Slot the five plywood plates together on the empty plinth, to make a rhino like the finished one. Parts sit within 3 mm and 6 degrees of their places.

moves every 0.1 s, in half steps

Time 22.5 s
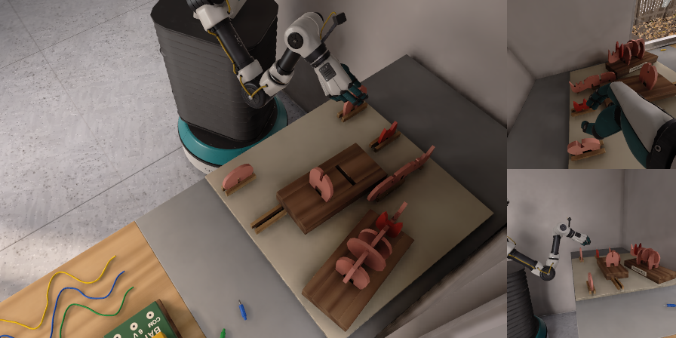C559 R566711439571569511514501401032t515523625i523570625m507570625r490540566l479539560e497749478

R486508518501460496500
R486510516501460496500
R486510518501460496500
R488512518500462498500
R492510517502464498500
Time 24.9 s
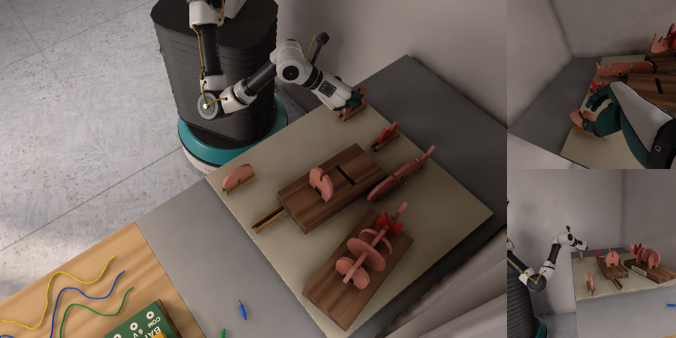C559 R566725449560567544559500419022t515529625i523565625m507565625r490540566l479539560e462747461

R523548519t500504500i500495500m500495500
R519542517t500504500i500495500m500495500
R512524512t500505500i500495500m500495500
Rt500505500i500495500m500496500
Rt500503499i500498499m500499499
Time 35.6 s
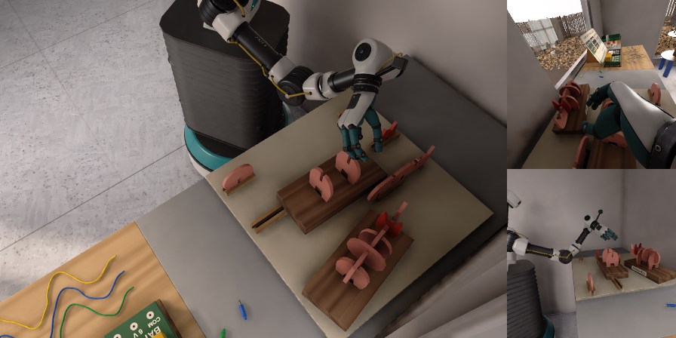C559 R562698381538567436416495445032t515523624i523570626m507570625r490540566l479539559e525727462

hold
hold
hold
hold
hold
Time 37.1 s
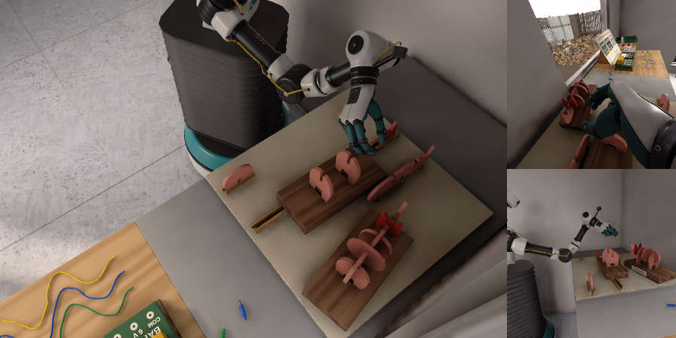C559 R565693382546570445429492430032t515523624i523570626m507570625r490540566l479539559e524725460

R528502498503460510500
R528512498501460510500
R528514498503460510500
R524516498503460510500
R522518499503460510500
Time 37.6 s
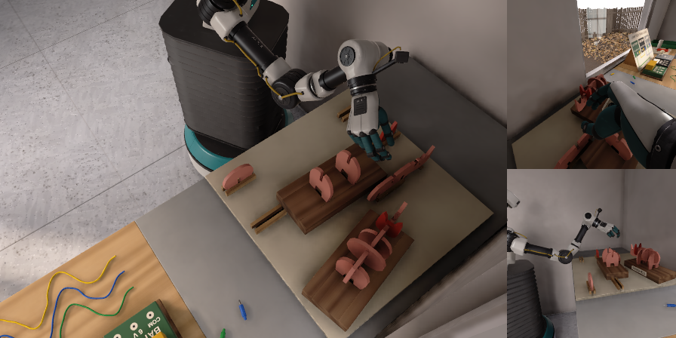C559 R572697381556575465457490410032t515523624i523570626m507570625r490540566l479539559e521726457

R522522499501460510500
R522522499503460510500
R520524501503460510500
R520524501503460510500
R518524501503460510500
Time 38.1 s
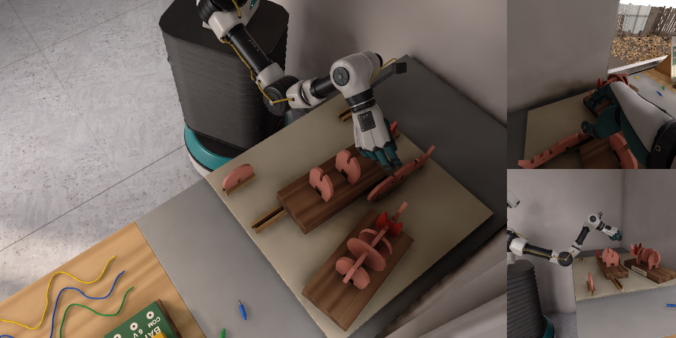C559 R578704382557581486491490401032t515523624i523570626m507570625r490540566l479539559e515728452

R518522499503460508500
R516524500503460508500
R516526502503460510500
R516526502503462510500
R517528504503460510500
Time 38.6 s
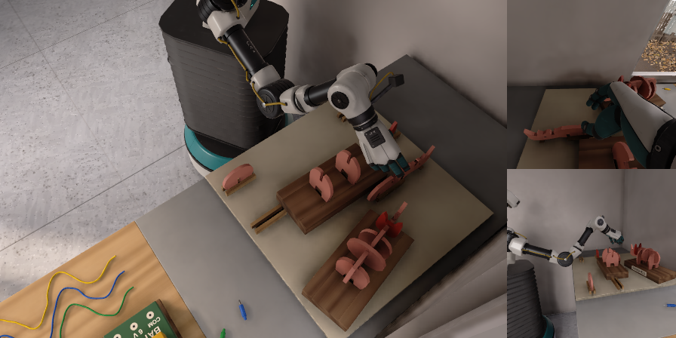C559 R582712382551586508525494403032t515523624i523570626m507570625r490540566l479539559e510726448

R515528504501460510500
R515528504501460510500
R513526504503462508500
R511526504503466508500
R509528505503474506500
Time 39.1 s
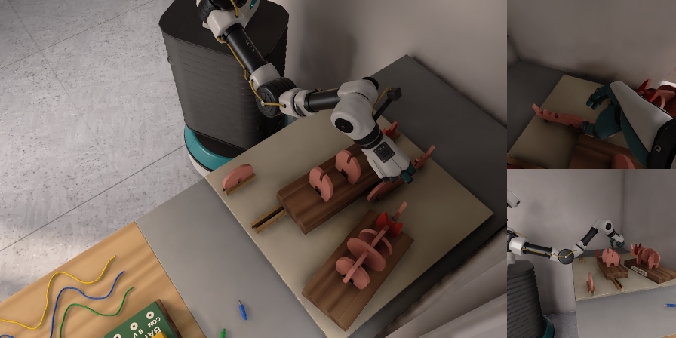C559 R585720383539589525554499416032t515523624i523570626m507570625r490540566l479539559e509721445

R509526507501484504500
R505518507500492502500
hold
hold
R498496502
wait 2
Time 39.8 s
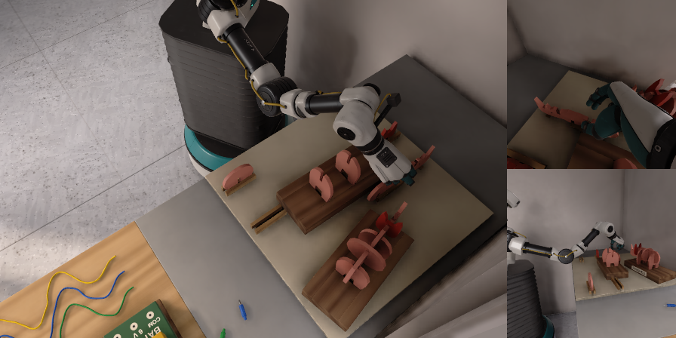C559 R586723383537589527559500419032t515523624i523570626m507570625r490540566l479539559e510721445

hold
R503516508t500505500i500494500m500495500
R508536511
R510550513t500505500i500494500m500495500
R510544511498502498500t500504500i500494500m500495500
R505528507t500504500i500494500m500495500
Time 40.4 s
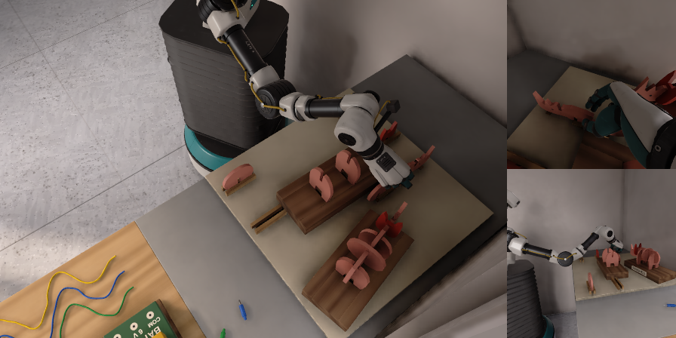C559 R588732385537589527559500419020t516529624i523563626m507564625r490540566l479539559e509726447

R501510506t499504500i500494500m500495500
Rt499504500i500495500m500495500
Rt500504500m500496500
Rt500505500
Rt500503499i500498499m500498499
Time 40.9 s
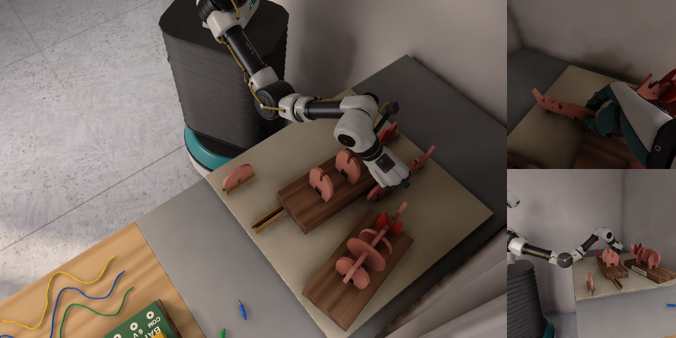C559 R588733385537589526558499419008t515534625i523557626m507557625r490540565l479539559e508727447

Rt501508497i499494498m499496498r500500499l500500498
Rt501512495i499492497m499494497r500500497
Rt501511496i499493498m499495498l501500497
Rt501513496r500500497
Rt501510497i499495498m500497499r500500497l501501497
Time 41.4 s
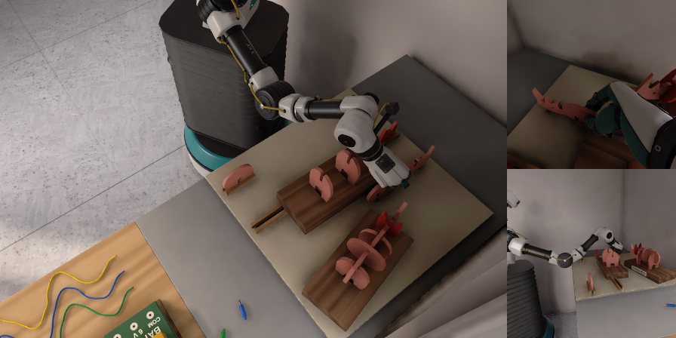C559 R588734385537589526558499419005t515535624i524555625m506555624r490540562l479539556e509727447

hold
Rt501509497r500500497l500500498
Rl502498502
hold
Rl502498503
Rl501498503
hold
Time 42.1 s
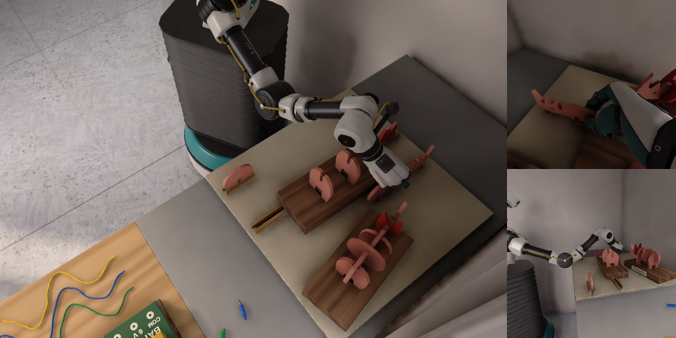C559 R588734385537589526558499419005t515535624i524555625m506555625r491540559l481536558e508727447

Rl501499502
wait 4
R498480502
R498462502
R500450502
R499452504
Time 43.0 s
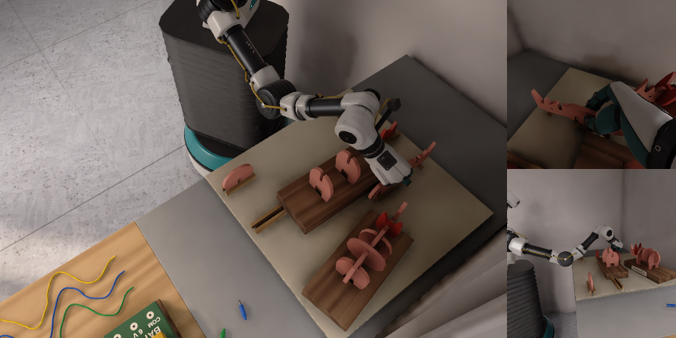C559 R588729385537589526558499419005t515535624i524555625m506556625r491540559l481536559e510725447

R499468504
hold
hold
hold
hold
R497472505
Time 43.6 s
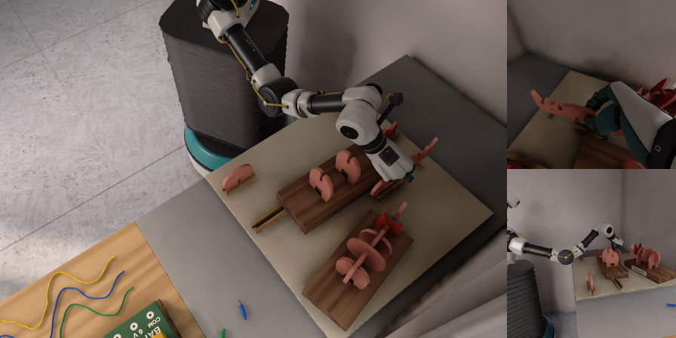C559 R588725385537589526558499419005t515535624i524555625m506556625r491540559l481536559e511723447

R492446503
R482416503498502500500
R468404503
R452398503498502502500
R436404503500504502500
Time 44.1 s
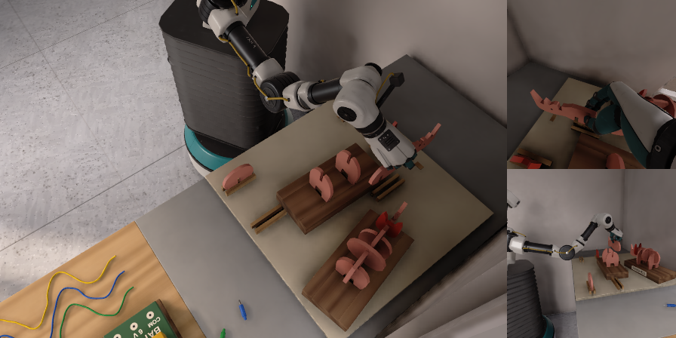C559 R584710385537589525557499418005t515535624i524555625m506556625r491540559l481536559e512714444

R420416504
R410430503500504500500
R399446503498502500500
R395462503498502500500
R403484502
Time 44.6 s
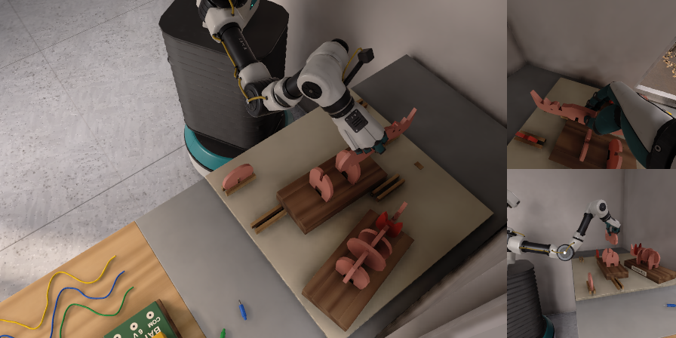C559 R561693385537590523555498416005t515535624i524555625m506556625r491540559l481536559e498712436

R417504502500502502500
R448522504
R479526505
R497518505
R501506504
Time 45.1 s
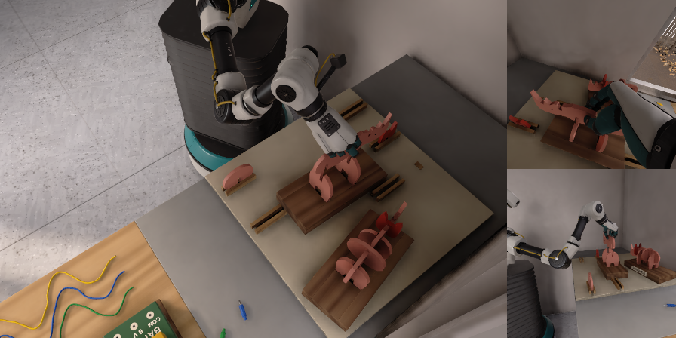C559 R550697385537590523554499416005t515535624i524555625m506556625r491540559l481536559e480715431

R500498502
hold
R498496502
hold
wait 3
R498506502500502498500
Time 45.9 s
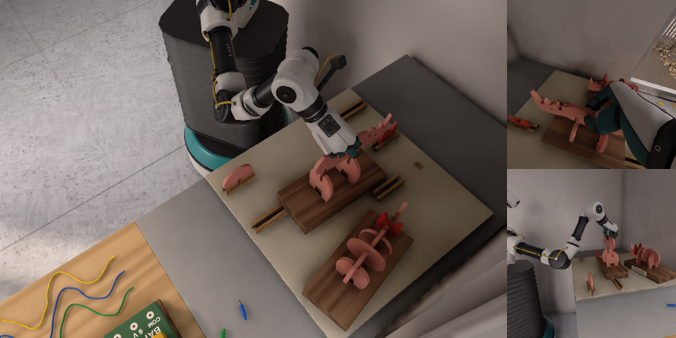C559 R550697385537590523554499416005t515535624i524555625m506556625r491540559l481536559e480715431

R498518502
R496528503498502498500
R498532502
R498536502
R499540504
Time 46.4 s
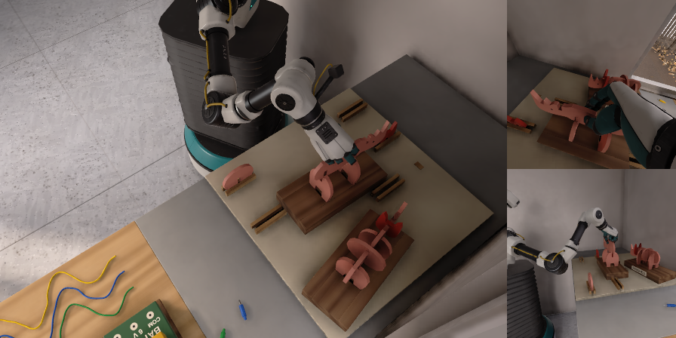C559 R550705385538590521553498415005t515535624i524555625m506556625r491540559l481536559e471718431

R499540504
R498540502
R498538502
R498536502
R499522504
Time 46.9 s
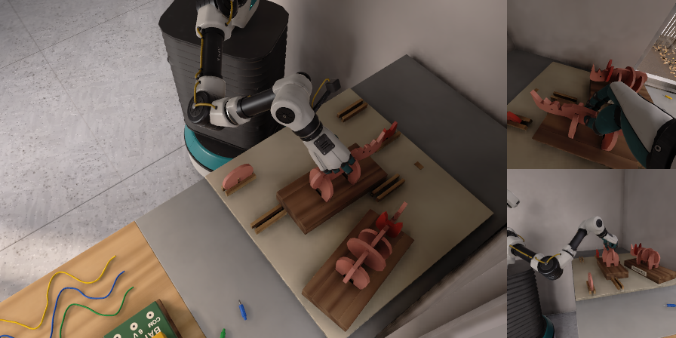C559 R550716385538590521553498415005t515535624i524555625m506556625r491540559l481536559e461719431

R499508504
hold
hold
R498500502t501507498i499496499m500497499l500499500
Rt500502500i500499500m500499500l500499500
Rt500499500i500501500m500501500l500501500
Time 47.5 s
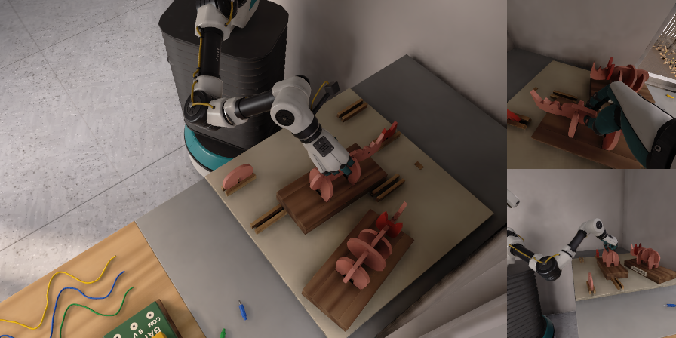C559 R550717385538590521553498415006t515535624i524555626m506556625r491540559l480535559e460719432

R498494502t500497500i500503500m500503500l500501500
R496476499t500495500i500505500m500505500
R493454495t500491500i500511500m500510500r500500503l500501501
R509442493497500505500t500495500i500508500m500508500r500500504l500502501
R531446493492500511500r500499503l500502501
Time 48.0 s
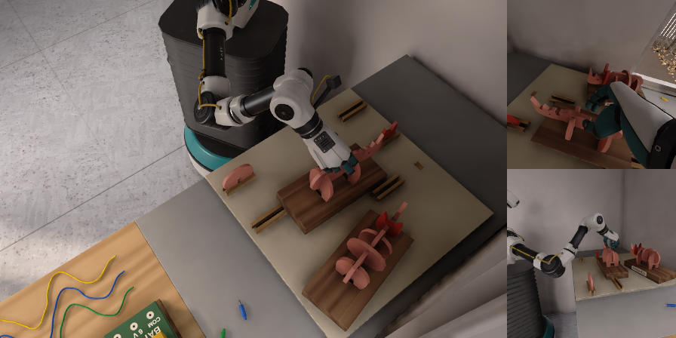C559 R550710383537591520553498415024t515527624i524566625m506566625r491540562l479537559e467719431

R560462497488498518500m500501500r499500502
R579472501483498525500r499500502l500501500
R590484509480498531500r500500502l500501500
R598488518479498533500r500500502
R601496528477498536500r500500502
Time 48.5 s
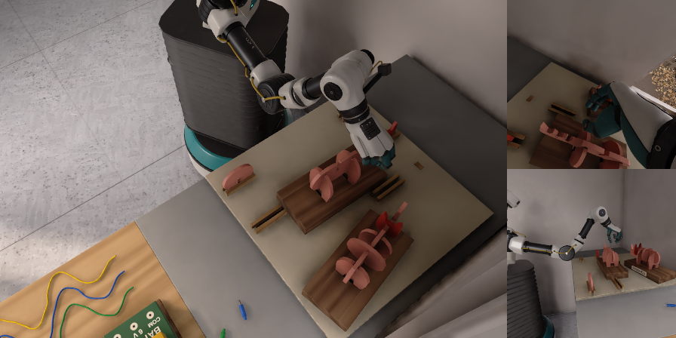C559 R570705383515599508555498416024t515527624i524566625m506566625r490540564l479539560e510715443

R598500536477498536500
R594506549475498536500
R588510562475498534500
R578514573475498534500
R565516581477498534500
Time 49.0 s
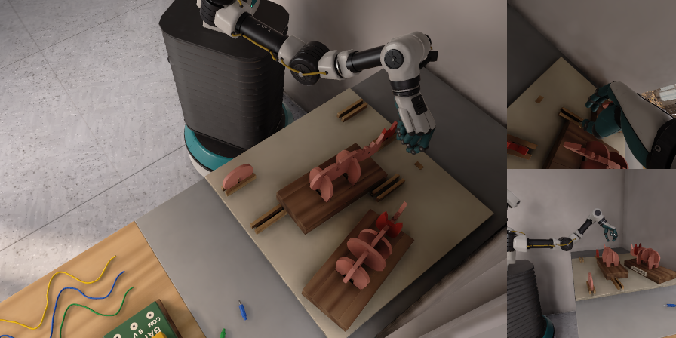C559 R590708396486598488557498418024t515527624i524566625m506566625r490540565l479539560e533707463

R553520587477498534500
R544522593477498534500
R535526598477498534500
R526526597479498533500
R518532594481498533500
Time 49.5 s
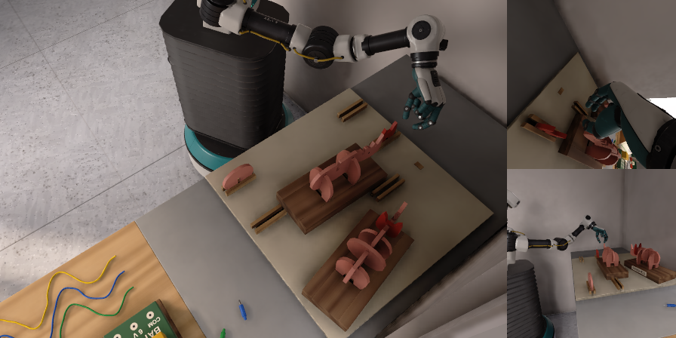C559 R599715418460586470558499419024t515527624i524566625m506566625r490540565l479539560e543710483

R513534589480500531500
R504538570485500524500
R497540545490500514500
R491530520497500507500
R493516507
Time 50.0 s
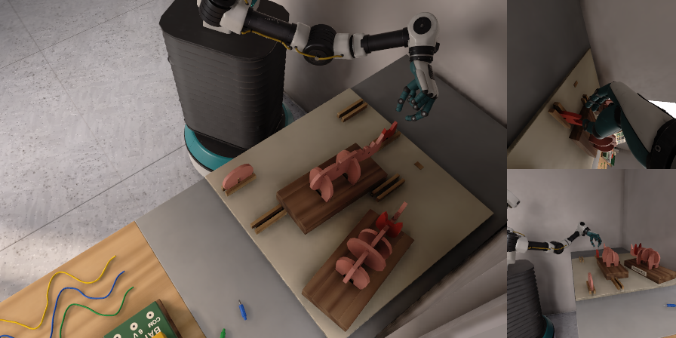C559 R599723429448577463559500419024t515527624i524566625m506566625r490540565l479539560e544719494

R496500503500500500500
hold
hold
R498496502
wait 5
R496496503
hold
hold
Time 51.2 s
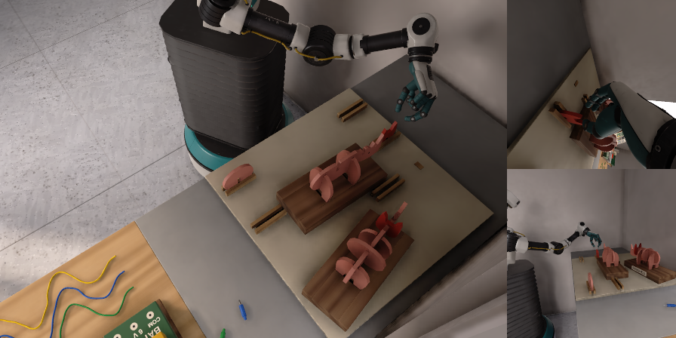C559 R598724429448577463559500419024t515527624i524566625m506566625r490540565l479539560e543719494

hold
R492514497
R487530494
R480546491
R480544491
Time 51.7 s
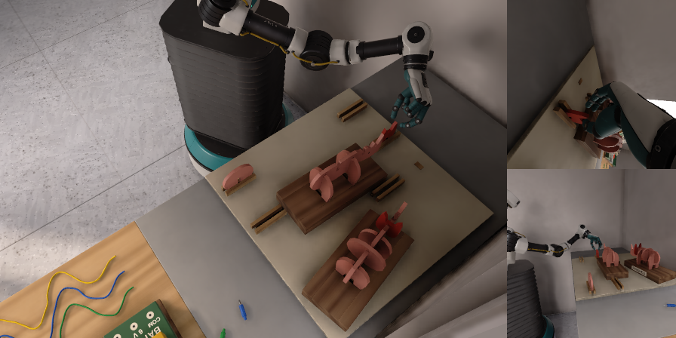C559 R596730428448577463559500419024t515527624i524566625m506566625r490540565l479539560e541724494

R480544491
R483538492
R489522496
hold
R498496502
hold
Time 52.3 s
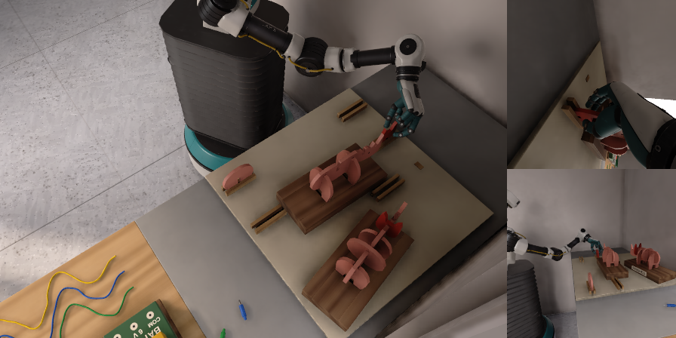C559 R593737426448577463559500419024t515527624i524566625m506566625r490540565l479539560e538730494

hold
Rt506507501i498496500m498501500
hold
Rt505507501i498496500
Ri499496500
Ri499496500
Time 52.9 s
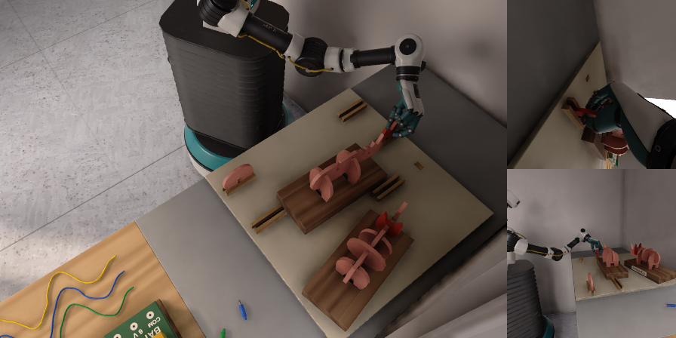C559 R593737426448577463559500419015t521535625i522561626m504567625r490540565l479539560e538731494

Ri500496500
Ri500496500
Ri500496499
Ri500496499
Rt500502499i499496499
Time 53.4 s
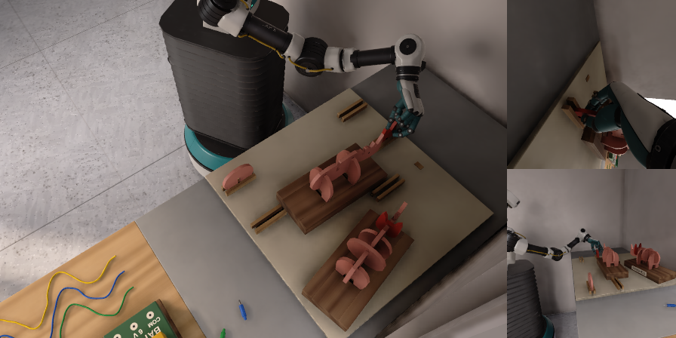C559 R593737426448577463559500419012t521534625i521556625m504567625r490540565l479539560e538731494

Rt500503498i499496499
Ri499496499
Rt501505498i500496499
R498488502t502507498i500496499
R498472502t502509498i501496499
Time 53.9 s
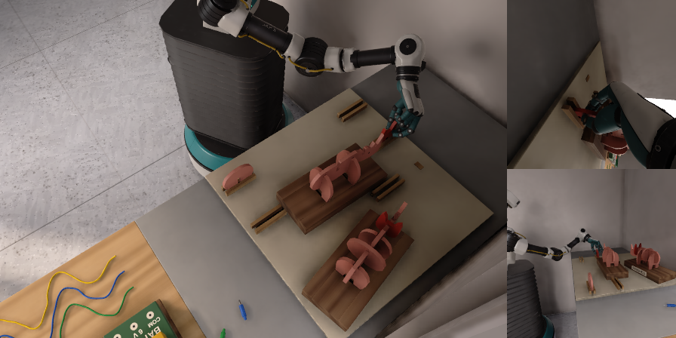C559 R593737426448577463559500419011t521535624i521555626m504567625r490540565l479539560e538730494

R498456502
R498452502
R498462502
R498478502t499499501i498497499
Rt498498501i498495498
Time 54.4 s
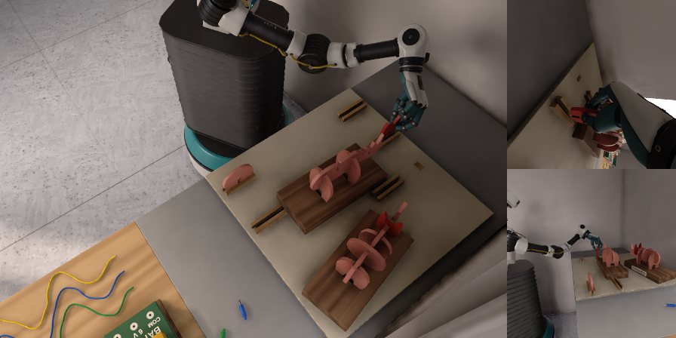C559 R593729426448577462559500419011t522536625i522557626m504567625r490540565l479539560e540726493

Rt497497501
Rt497500500
R498492502498498500500t500503499
R498476502498492500500t502506498i499497499
R496458503498484500500
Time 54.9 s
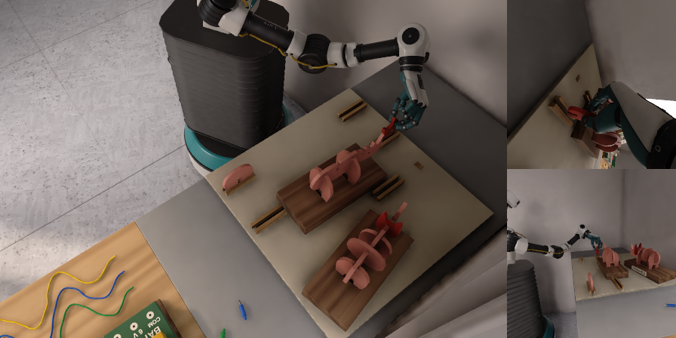C559 R593727426448576461560500420012t519533625i520554625m504567625r490540565l479539560e540726493

R492444501498474498500
R488442500498464498500
R485442496498460498500
R481444495498458498500
R478444491498458498500
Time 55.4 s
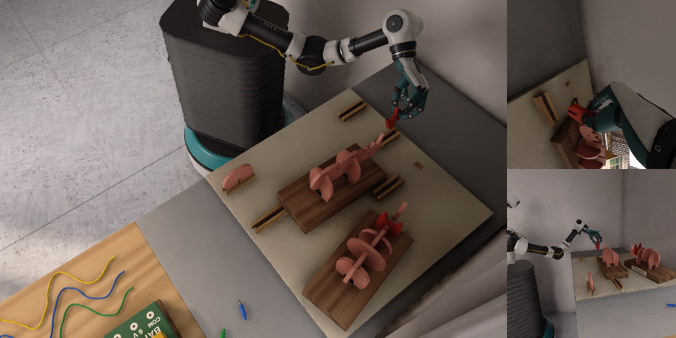C559 R591714424463576447580498441012t520534625i519555625m504567625r490540565l479539560e539728492

R474444488496458499500
R471446484496458499500
R469448482498458500500
R469452480498458500500
R466454477498458498500
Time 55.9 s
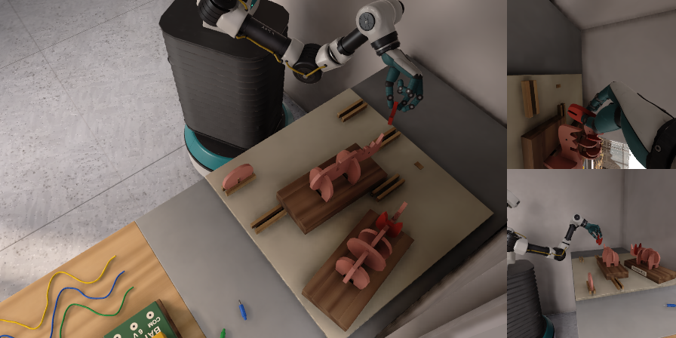C559 R585702419485575436596496473012t520534625i519555625m504567625r490540565l479539560e536729484

R462458475498460498500
R460460474498460498500
R457462472498458498500
R457466470498458498500
R457472468498458498500
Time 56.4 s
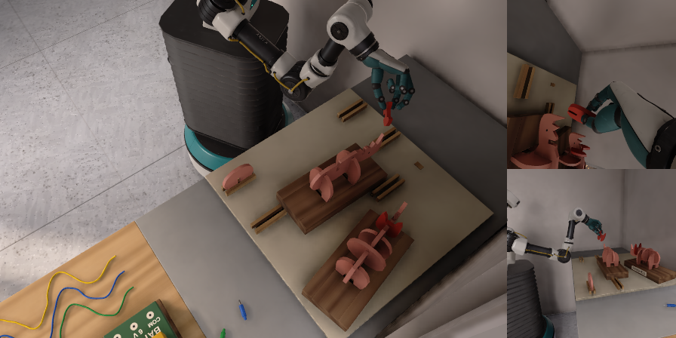C559 R577694412509573432600495508012t520534625i519555625m504567625r490540565l479539560e525728463

R455476466498458498500
R452482465498458498500
R452488465500456498500
R455502466500456498500
R455512466500458498500
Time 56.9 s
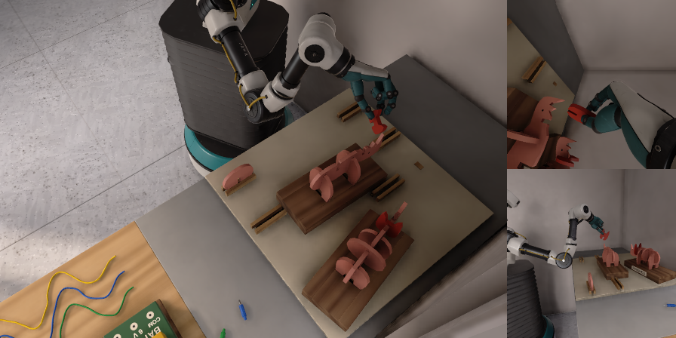C559 R566691403533571438590495543012t520534625i519555625m504567625r490540565l479539560e496723439

R464528473500462498500t500502500
R475536481500468498500t500504499
R489542492502480498500t500505499i499496498
R495536497t501508498
R498524502t502509498
